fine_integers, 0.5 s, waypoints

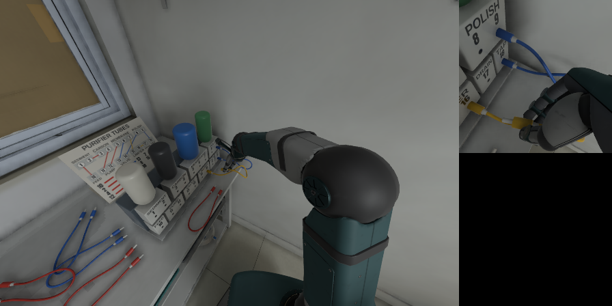R 508 307 853, -23 45 -86, 90 -25 -36, 7, tips 14 34 125, 21 57 126, 3 55 125. Base. Camera 23 190 1397, 73 15 -66, 20 -98 0
50815,30716,85318,-21374,-15086,-1060,674,1403,3428,12459,2061,5726,12592,337,5479,12545,0,0,0

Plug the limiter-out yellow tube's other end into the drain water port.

56505,32997,80086,-21996,-12858,-1900,0,1677,5116,11935,2000,4508,12144,414,4991,12290,-1,0,-1
